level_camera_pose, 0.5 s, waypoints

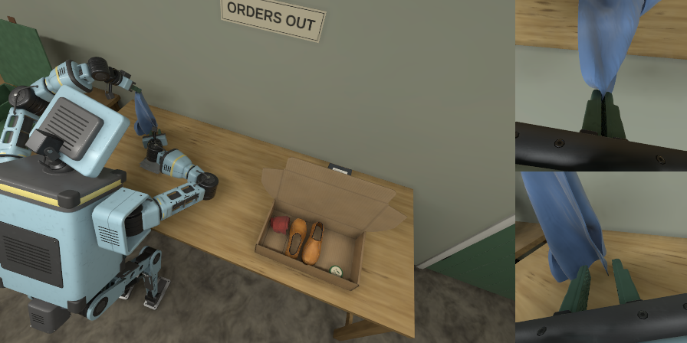R -488 961 973, -27 26 93, 96 0 28, 31. L -537 753 1046, 33 79 51, -84 0 54, 3. Base. Camera 1071, 5 79 61, 100 -6 0
R378740493473526593596500528031 L366688511533579551416500554003 B500500500

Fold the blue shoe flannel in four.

R377741497472526593596500529031 L366688511533579551416500554000
